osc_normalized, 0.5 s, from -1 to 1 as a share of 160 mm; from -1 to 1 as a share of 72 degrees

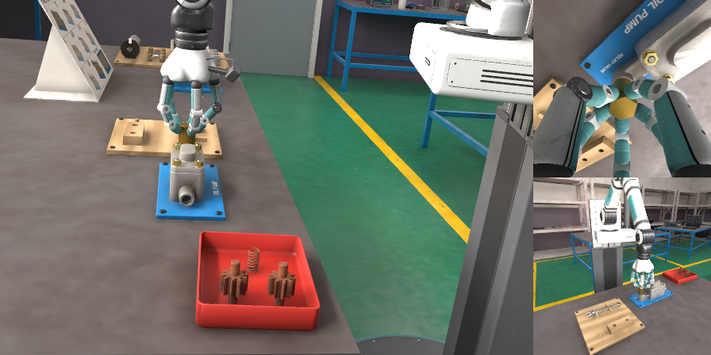R 580 57 101, 0 0 -100, 99 16 0, 24, tips 0 -20 145, 19 -9 146, 12 18 146, -12 16 146, -18 -6 146. Camera 346 1198 441, 6 -94 -35, -99 -10 9

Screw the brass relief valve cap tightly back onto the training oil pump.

[0.001, -0.001, -0.002, -0.003, 0.004, -0.774, 0.88, 0.000, 0.000, 0.000, 0.000, 0.000, 0.000, 0.000, 0.000, 0.000, 0.000, 0.000, 0.000, 0.000, 0.000, 0.000]
